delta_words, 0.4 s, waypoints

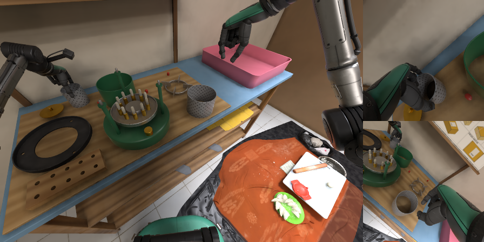R 153 170 427, 0 100 0, -71 0 70, 9, tips 15 30 124, 15 64 126, 7 44 74, -10 40 66, -22 39 59. L -500 357 502, 1 100 0, 47 0 -89, 55, tips 15 1 124, 15 -94 125, 6 -44 74, -10 -40 66, -21 -39 59. Base. Head -6 40. Camera 447, 1 75 66, 100 -2 0

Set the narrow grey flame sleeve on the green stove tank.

R right 0 close 1t500500500i500499500m500500500r500500500l500500500 L right 0 close 17t500489501i500511501m500500497r500500497l500500497 B500500500 E500500
